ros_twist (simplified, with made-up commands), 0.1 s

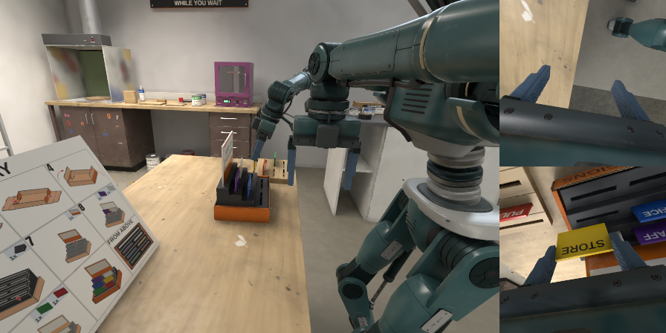R 501 -129 142, 33 1 -94, -6 100 -1, 79. L 341 217 205, -1 0 -100, -100 2 1, 94. Base. Camera 416 673 399, 12 -93 -36, -99 -14 2

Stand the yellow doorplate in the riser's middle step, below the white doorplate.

right_twist: {linear: {x: 0.009, y: 0.067, z: -0.062}, angular: {x: 0.00, y: 0.00, z: 0.00}}
right_gripper: {position: 0.069}
left_twist: {linear: {x: 0.000, y: 0.000, z: 0.000}, angular: {x: 0.00, y: 0.00, z: 0.00}}
left_gripper: {position: 0.094}
cmd_vel: {linear: {x: 0.000, y: 0.000}, angular: {z: 0.00}}
